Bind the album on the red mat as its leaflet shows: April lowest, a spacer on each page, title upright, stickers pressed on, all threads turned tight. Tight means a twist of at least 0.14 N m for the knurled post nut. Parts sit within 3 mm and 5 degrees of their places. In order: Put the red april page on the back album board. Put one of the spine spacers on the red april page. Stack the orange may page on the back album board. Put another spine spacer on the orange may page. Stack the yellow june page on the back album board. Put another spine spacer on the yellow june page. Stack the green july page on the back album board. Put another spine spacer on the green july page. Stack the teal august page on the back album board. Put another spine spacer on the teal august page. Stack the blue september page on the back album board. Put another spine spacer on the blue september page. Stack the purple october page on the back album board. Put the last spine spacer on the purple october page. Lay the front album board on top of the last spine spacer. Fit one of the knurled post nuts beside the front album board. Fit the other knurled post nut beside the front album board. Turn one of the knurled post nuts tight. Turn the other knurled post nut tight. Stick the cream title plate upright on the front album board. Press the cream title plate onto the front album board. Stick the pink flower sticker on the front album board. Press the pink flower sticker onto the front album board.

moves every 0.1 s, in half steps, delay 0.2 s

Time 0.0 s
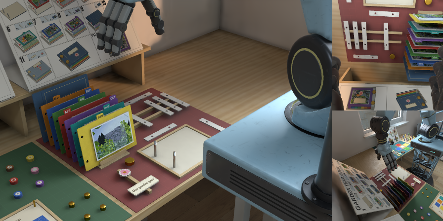C530 R479613550500600500429500429153t500408676i530590678m500590678r470590678e553475495

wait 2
R498500496497506501500
R496500491497514501500
R493500484495522501500
R488498477492530502500e488498489
R484496472487540502500e483498486
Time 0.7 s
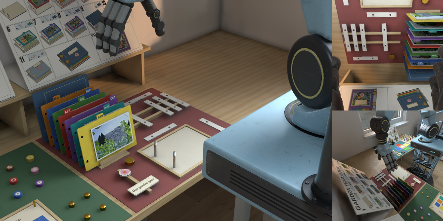C530 R479613549500600498424498436153t500408676i530590678m500590678r470590678e553475495

R478496466486548501500e481498485
R475494463483552502500e481498485
R473492459483556502500e482498483
R470490460481560501500e482498483
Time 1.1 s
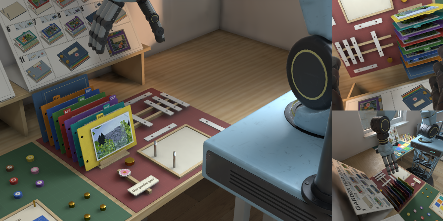C530 R475612542496599489407493464153t500408676i530590678m500590678r470590678e549475492

R466488460478562501500e482498483
R464484463478562501500e481498480
R462482462477560500500e483498481
R461480464478556499500e485498482
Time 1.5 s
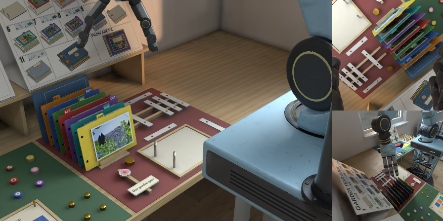C530 R468610534489597479401490508153t500408676i530590678m500590678r470590678e546474488

R462480469479552500500e487498483
R467480474481546501500e489498482
R471480479481540501500e492498486
R475484483484532500500e493498489
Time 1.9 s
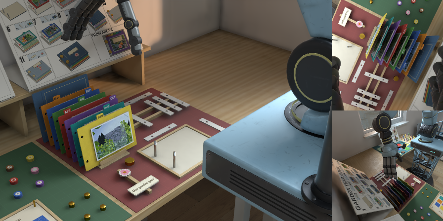C530 R460606527480594471411495545153t500408676i530590678m500590678r470590678e543473484

R479488488488524500500e495498493
R487490490493516500500e499498495
Re499500497
R498498499
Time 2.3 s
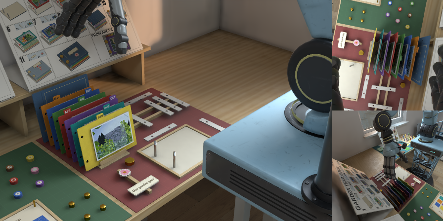C530 R455603524475591467421500561153t500408676i530590678m500590678r470590678e542473482

hold
hold
hold
B500500499
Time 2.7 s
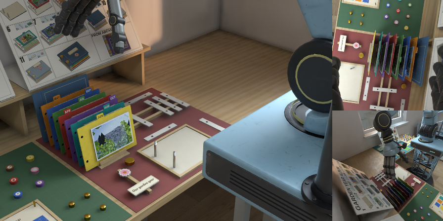C530 R455603524474591467421500562153t500408676i530590678m500590678r470590678e541473482

B496500490
B491500475
R503500502 B487500462
R505498503 B488500462
B492500474
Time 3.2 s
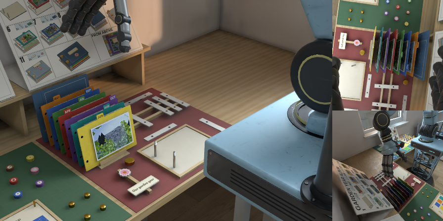C530 R461603528473591468424500565153t500408676i530590678m500590678r470590678e544473482

R498500499
R497502497
hold
hold
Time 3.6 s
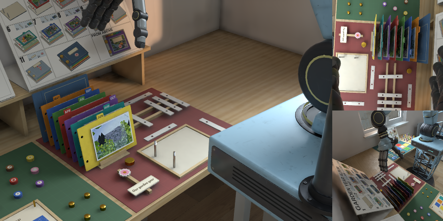C530 R468603534471591470428500569153t500408676i530590678m500590678r470590678e550473483

R500498500
hold
hold
hold
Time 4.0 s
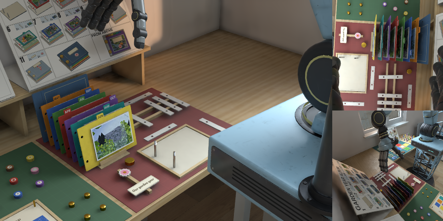C530 R468603533471591470428500569153t500408676i530590678m500590678r470590678e550473483

hold
R500508500e500508500
R500520500e500520500
R500536500e500536500
R500548500e499544502
R500556500e498548504
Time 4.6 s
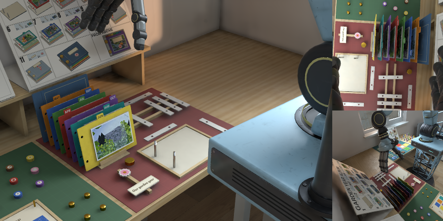C530 R468605533471591470428500569153t500408676i530590678m500590678r470590678e550475483

R500552500e498546504
R500546500e500544500
R500542500e501544498
R500544500e501546498
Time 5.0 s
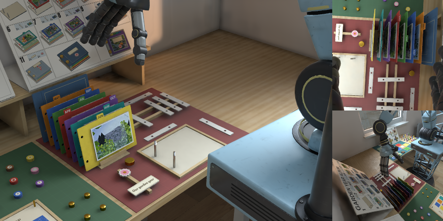C530 R468616533471591470428500569153t500408676i530590678m500590678r470590678e549486483

R500546500e500546500
R502544501e500544500
R502542501e501542498
R500542500e501544498
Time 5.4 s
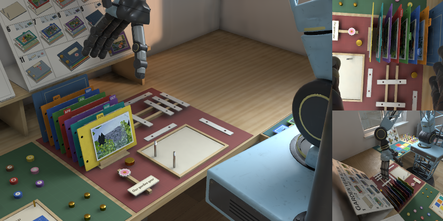C530 R468625533471591470428500569153t500408676i530590678m500590678r470590678e549496483

R501538498e503544497
R500526500e505536493
hold
hold
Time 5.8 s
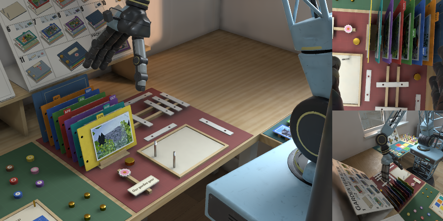C530 R468633533471591470428500569153t500408676i530590678m500590678r470590678e549502483

hold
hold
hold
R498500495
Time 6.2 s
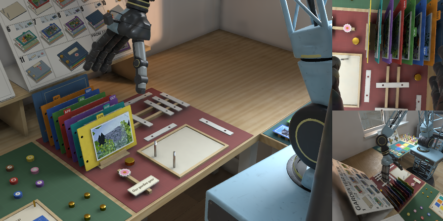C530 R468634533471591470428500569153t500408676i530590678m500590678r470590678e550505483

R486502478498500499500t500504500i500496500m500496500r500496500
R467502455495500496500t500507500i500493500m500493500r500493500
R450504430492500492500t500510500i500490500m500490500r500490500
R440504414492500492500t500505502i500498501m500498501r500498501
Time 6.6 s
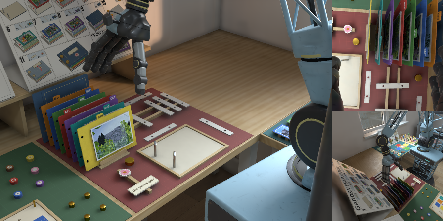C530 R467634532471591470428500569153t500408676i530589678m500589678r470589678e550505482

R437504406492500492500t500498499i500501499m500501499r500501499
R435504405491500491500t500500499i500499499m500499499r500499499
R435504405491500491500t500502498i500497499m500497499r500497499
R435504405491500491500t500503500i500499500m500499500r500499500
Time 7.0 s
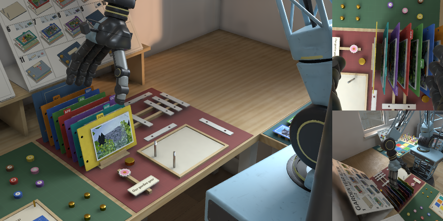C530 R455635513477591464428509569145t500415677i530583679m500583679r470583679e543506478

R436504404491500491500t500511503i500494502m500494502r500494502
R439510412490500493500t500501500i500499500m500499500r500499500
R459530434493500497500t500502500i500498500m500498500r500498500
R483550460496500498500t500507502i500496501m500496501r500496501
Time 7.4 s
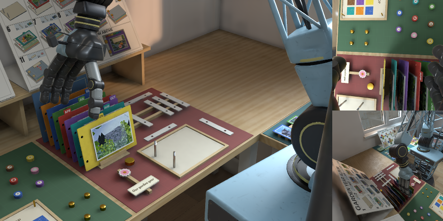C530 R442636494483590459429518568135t500420677i530579679m500579679r470579679e535508476

R505544489498502499500t500498499i500501500m500501500r500501500
R517526510
R523508521i500503499m500503499r500503499
R521502522
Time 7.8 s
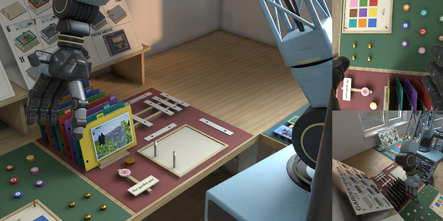C530 R438643486485589456430521568130t500423678i530576679m500576679r470576679e531510478

R514500513
hold
hold
hold
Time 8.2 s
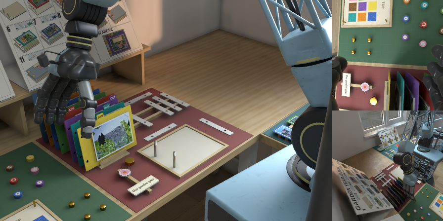C530 R442644490484589456430521568137t500419676i530579678m500579678r470579678e533510479

R492470503t500504500i500497500m500497500r500497500
R489442506t500508500i500494500m500494500r500494500
R503422523496502505500t500511500i500491500m500491500r500491500
R526428544493504510500t500509500i500489500m500489500r500490500e543480491
